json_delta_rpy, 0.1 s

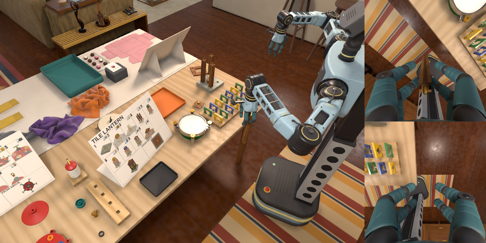R 378 -318 277, 1 0 -100, -31 -95 0, 36, tips 19 -26 131, 19 26 131, -19 26 131, -19 -25 131. L 377 319 266, 0 0 -100, 48 -88 0, 36, tips 19 26 131, 19 -26 131, -19 -15 130, -19 16 130. Base. Camera 270 1226 1157, 31 -62 -72, -90 -44 -1

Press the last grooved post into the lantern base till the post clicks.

{"right": {"position": {"x": 0.3, "y": 0.4, "z": 0.0}}, "left": {"position": {"x": 0.3, "y": 0.4, "z": -0.2}}, "base": {"forward": -0.1, "left": -17.4, "turn_left": 1.0}}
